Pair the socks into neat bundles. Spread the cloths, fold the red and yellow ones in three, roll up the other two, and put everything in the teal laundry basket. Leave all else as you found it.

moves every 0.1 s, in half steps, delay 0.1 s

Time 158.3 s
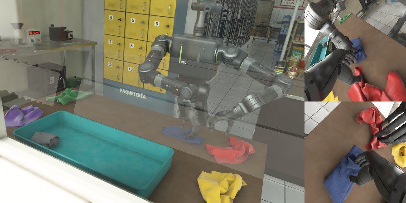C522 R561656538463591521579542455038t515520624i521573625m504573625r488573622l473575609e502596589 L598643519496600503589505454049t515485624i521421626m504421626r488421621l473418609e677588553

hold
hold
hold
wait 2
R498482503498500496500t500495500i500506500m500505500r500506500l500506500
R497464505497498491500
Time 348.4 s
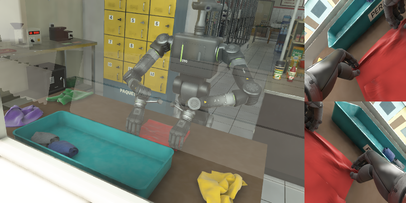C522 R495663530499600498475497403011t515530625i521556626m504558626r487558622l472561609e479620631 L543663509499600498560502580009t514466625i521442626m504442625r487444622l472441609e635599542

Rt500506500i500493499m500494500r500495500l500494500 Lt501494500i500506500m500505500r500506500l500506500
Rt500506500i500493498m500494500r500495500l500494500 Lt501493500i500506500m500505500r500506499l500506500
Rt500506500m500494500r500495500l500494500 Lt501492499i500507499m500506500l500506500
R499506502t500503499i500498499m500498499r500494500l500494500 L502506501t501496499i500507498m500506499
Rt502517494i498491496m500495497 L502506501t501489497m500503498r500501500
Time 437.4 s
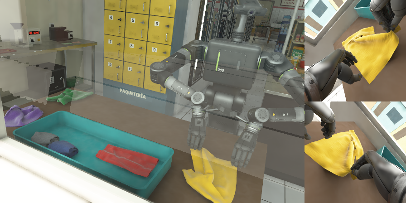C522 R567652490500600497488497401000t513540624i522547625m502547625r487547622l473549609e518590575 L607656475499600498560503580040t515480624i521426625m504426625r488425622l472423609e702601508

R496500509 L492524512500492500500
R497500505500498500500 L496512509500496500500
hold
hold
L500496500
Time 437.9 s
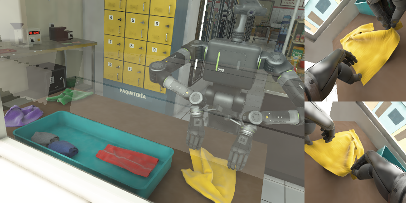C522 R566653491500600497490497401000t513540624i522547625m502547625r487547622l473549609e517590576 L606661477498600497555503583040t515480624i521426625m504426625r488425622l472423609e699605509

hold
hold
L500496500
hold
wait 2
L497498508500496500500
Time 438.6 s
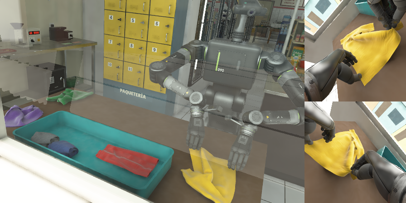C522 R566653491500600497490497401000t513540624i522547625m502547625r487547622l473549609e517590576 L606660477499600497555503583040t515480624i521426625m504426625r488425622l472423609e699605509

L495500514500492500500
L495500518500492500500
L495500518500492500500
L496500517500490500500
L497500515500490500500
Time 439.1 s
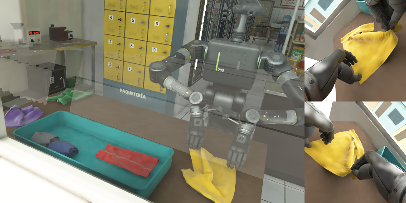C522 R566653491500600497490497401000t513540624i522547625m502547625r487547622l473549609e517590576 L605661479499600498551503586040t515480624i521426625m504426625r488425622l472423609e697607510

L498500511
hold
hold
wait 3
L498498503
hold
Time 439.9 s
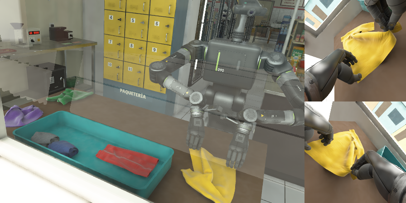C522 R566653491500600497490497401000t513540624i522547625m502547625r487547622l473549609e517590576 L605661481499600498547503588040t515480624i521426625m504426625r488425622l472423609e696608511

L499498504
hold
hold
hold
L500502500
L500508500
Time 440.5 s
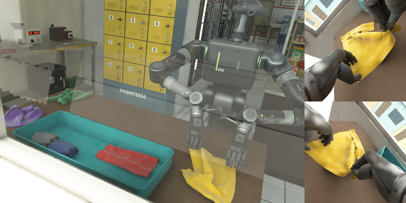C522 R566653491500600497490497401000t513540624i522547625m502547625r487547622l473549609e517590576 L604661481499600498547503588040t515480624i521426625m504426625r488425622l472423609e696608511

L502510501
L501510503
L501508503
L501498503
hold
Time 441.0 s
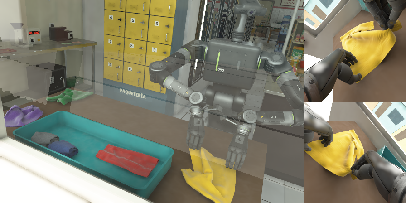C522 R566652491500600497490497401000t513540624i522547625m502547625r487547622l473549609e517590576 L604663481498600498547503588040t515480624i521426625m504426625r488425622l472423609e696609511

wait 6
L501502503
hold
L501504503
hold
hold
Lt500500501
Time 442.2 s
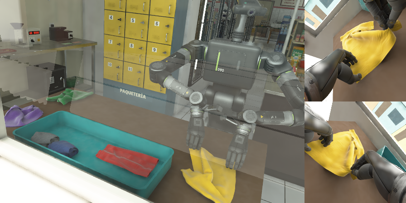C522 R566652491500600497490497401000t513540624i522547625m502547625r487547622l473549609e517590576 L605663481499600498547503588040t515480624i521426625m504426625r488425622l472423609e696609511

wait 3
Lt500497500i500502500m500502500r500502500l500502500
Lt500494500i500505500m500505500r500505500l500505500
Lr500505500
Lt501494499i500505500m500505500r500505500l500505500
Lt501494499i500505500m500505500r500505500l500505500
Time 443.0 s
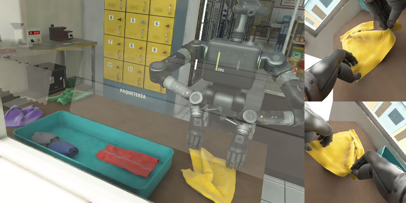C522 R566652491500600497490497401000t513540624i522547625m502547625r487547622l473549609e517590576 L605663481499600498547502588031t514476625i521430625m504430625r488430622l472428609e696609511

Li500505500m500505500r500505500l500505500
Li500505500m500505500r500505500l500505500
Lt500497500i500505500m500505500r500505500l500505500
Li500505500m500505500r500505500l500506500
Lt500497500i500505500m500505500r500505500l501506500
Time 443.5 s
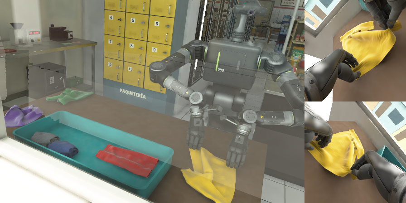C522 R566652491500600497490497401000t513540624i522547625m502547625r487547622l473549609e517590576 L605663481499600498547503588018t515471624i521438625m504438625r488438622l472436609e696609511

Lt500497500i500505500m500505500r500505500l501506500
Lt501496500i500505500m500505500r500505500l500506500
L501504503t501496500i500505500m500505500r500505500l500505500
Lt501496500i500505500m500505500r500506500l500506500
L501506503t500496501i500506500m500505500r500506500l500506500
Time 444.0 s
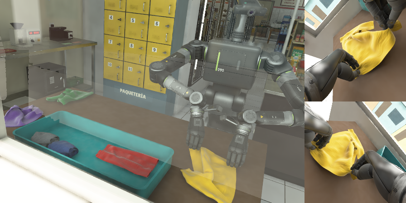C522 R566652491500600497490497401000t513540624i522547625m502547625r487547622l473549609e517590576 L604663481498600498547503588006t515467624i521446626m504446625r488446622l472445609e696609511

Lt500496500i500506499m500505500r500506500l500505500
Lt500494500i500505499m500505500
L502504501t501496499i500503499m500502499
Lt502484495i499508497m500504498
Lt504471488i498515493m500508495
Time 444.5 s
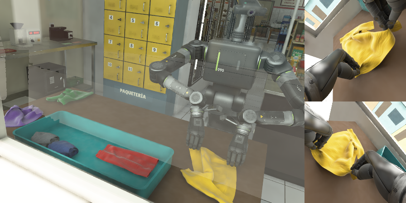C522 R566652491500600497490497401000t513540624i522547625m502547625r487547622l473549609e517590576 L604663481498600498547503588000t514465625i521451625m504450626r488452622l472451610e696609511

Lt506461480i497520490m501511494
hold
L501504503t506465482
hold
L501504503
Li497520490
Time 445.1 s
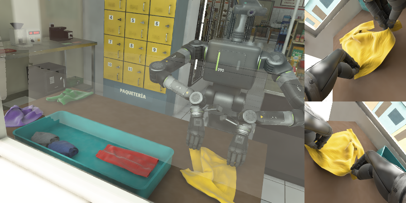C522 R566652491500600497490497401000t513540624i522547625m502547625r487547622l473549609e517590576 L604663481498600497547503588000t514460624i521452625m504452625r488453622l472451610e696609511

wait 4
R499494504500502500500 L502490501501502498500
R498486506 L503474502
R497476508500504500500 L503450499500504500500
R496468509500506500500 L503434499500508500500
R499462509500506500500 L504426498500508500500
R500460507499506502500 L504426498500508500500
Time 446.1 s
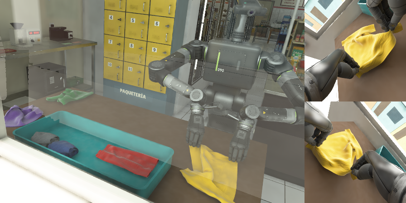C522 R565649492500600497487497401000t513540624i522547625m502547625r487547622l473549609e516589577 L605655481499600498550502587000t513459623i521452625m504451625r488453622l472451610e697605509

R499456504500506500500 L504430498500508500500
R498452503500506500500 L502430497500508500500e507464483
R499446502500506500500 L502430494500508500500
R499442502500506500500e497466491 L501430488500510500500
R498436499500506500500 L497432483500510500500
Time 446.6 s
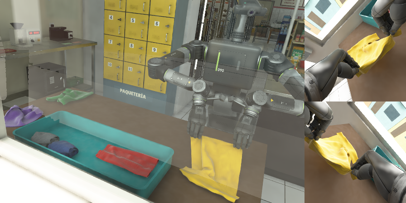C522 R565637493500600497482497402000t513540624i522547625m502547625r487547622l473549609e515584576 L606637480499600498556502583000t513459623i521452625m504451625r488453622l472451610e699597505

R498432499502506501500 L495432479500510500500
R497434498 L495438479500508500500
R497440498500504500500 L495446482500506500500
R498452499 L495460487500506500500m501511494
R500464500 L497470491
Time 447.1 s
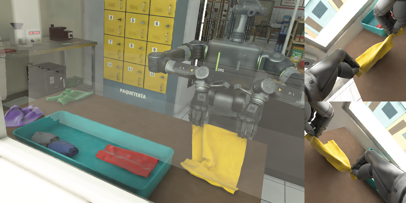C522 R565621492499600498477498403000t513540624i522547625m502547625r487547622l473549609e514575574 L605621474499600499562502578000t513459623i521452625m504451625r488453622l472451610e698590502

R499480502500502500500 L498484496498502499500
hold
hold
hold
hold
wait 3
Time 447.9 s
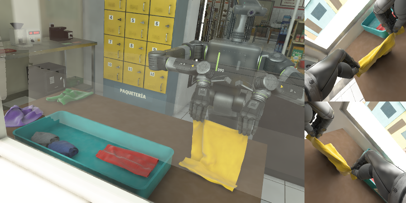C522 R565616492499600498476498403000t513541624i522547625m502547625r487547622l473549609e514573573 L605617473499600498564502577000t513459623i521452625m502451625r488453622l472451610e697588501

R499486497497500501500 L499484497499500502500
R497470491 L498468489498500503500
R494452484494502501500e506472492 L495448479495500504500
R492440480492502502500e507468490 L491438474495500504500
R491436474492502502500e507468490 L490432469494500506500
R489440473492502502500e507472490 L488438468494500506500
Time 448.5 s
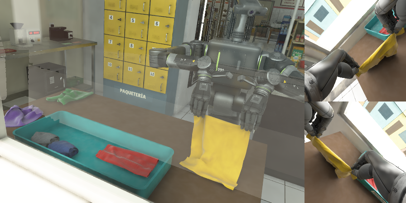C522 R564608488498600494475494403000t513540624i522547625m502547625r487547622l473549609e515569572 L604608468496600495564506577000t513459623i521452625m502451625r488453622l472451610e696584500

R487438469492502502500 L487436465494500506500e483472489
R487442469492502502500 L487438465494500506500
R485442466491502503500 L487440462491500506500
R484446463491504503500 L485446461490500508500
R484444460488504504500 L483444457490498508500
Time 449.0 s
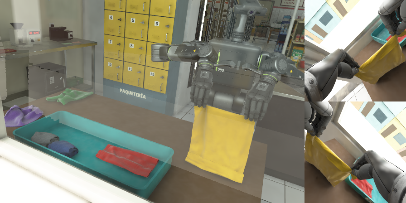C522 R560593479496599487474487404000t513540624i522547625m502547625r487547622l473549609e518561569 L600593458491599490563513576000t513459623i521452625m502451625r488453622l472451610e691578497

R483444457486502503500 L483444454490498508500
R481444453486502503500 L481444453490498508500
R478448451488502504500 L479448452489496509500
R476454450487502505500 L477454448487496508500
R474464449485504504500 L475464447487498508500
